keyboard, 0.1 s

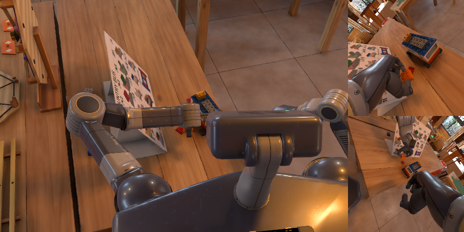R 312 927 688, 0 100 0, -81 0 59, 7, tips 18 31 107, 18 63 107, 7 43 74, -10 40 66, -21 39 60. L 44 1037 807, -1 100 0, 10 0 -99, 16, tips 17 -24 107, 17 -66 108, 6 -45 63, -10 -42 56, -22 -41 51. Base. Camera 1129, 0 77 64, 100 0 0

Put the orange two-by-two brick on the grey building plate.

L> d2 r12 w1 e4 x15
